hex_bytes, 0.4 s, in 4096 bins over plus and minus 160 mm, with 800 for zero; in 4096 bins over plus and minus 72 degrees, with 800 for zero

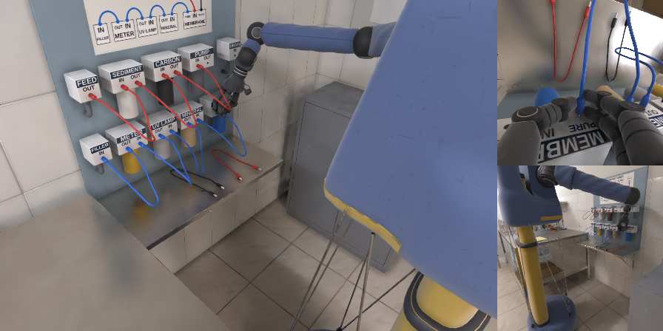R -88 656 1338, -38 92 -11, -58 -33 -74, 7, tips 0 -16 176, 15 13 177, -15 15 178. Base. Camera 1644, 3 57 82, 100 -4 0

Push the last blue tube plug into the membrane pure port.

7F1801806800800800DC48006D8857800904841800906842800800800
